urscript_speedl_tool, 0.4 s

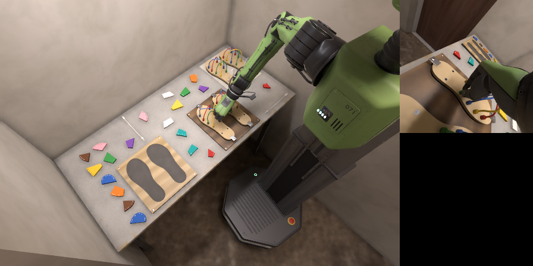R 115 1054 679, -15 99 5, -64 -6 -76, 0, tips 13 41 124, 17 55 126, 6 44 66, -10 42 59. Base. Camera 1105, 1 87 49, 100 -1 0

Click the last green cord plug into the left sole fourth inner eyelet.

speedl(in_tool([-0.001, 0.010, -0.007, -0.02, 0.00, -0.02]), a=5)
rq_move(255)
set_thumb([-0.001, -0.038, 0.007])
set_index([-0.006, 0.034, 0.006])
set_middle([0.000, -0.002, 0.017])
set_ring([0.000, -0.003, 0.013])
set_base([0.000, 0.000, 0.000])
